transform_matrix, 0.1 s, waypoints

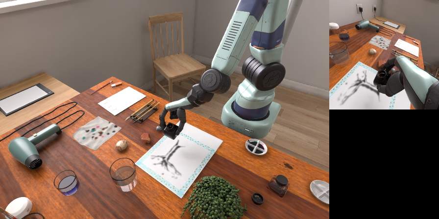R 381 -181 95, 39 5 -92, 9 -100 -2, 41, tips 15 18 124, 24 74 126, 6 74 125, -10 43 56, -22 42 51. Camera 776 118 601, -59 -49 -64, -62 79 -3
matrix: 0.917 0.089 0.388 0.381 0.075 -0.996 0.052 -0.181 0.391 -0.018 -0.920 0.095; gripper: 0.041; thumb: 0.015 0.018 0.124; index: 0.024 0.074 0.126; middle: 0.006 0.074 0.125; ring: -0.010 0.043 0.056; little: -0.022 0.042 0.051

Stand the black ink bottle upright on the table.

matrix: 0.879 0.060 0.473 0.409 0.048 -0.998 0.038 -0.240 0.474 -0.010 -0.880 0.095; gripper: 0.027; thumb: 0.018 0.038 0.120; index: 0.024 0.064 0.124; middle: 0.006 0.064 0.122; ring: -0.011 0.042 0.056
